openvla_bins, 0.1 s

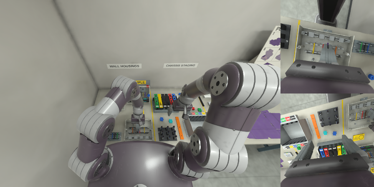R 237 129 652, 0 62 78, -100 0 0, 94. L -16 268 764, -1 90 44, -100 0 -2, 3. Base. Head 0 52. Camera 846, 0 -62 -78

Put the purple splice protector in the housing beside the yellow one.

128 128 128 128 128 128 255 144 129 132 128 128 127 0 128 128 128 128 128
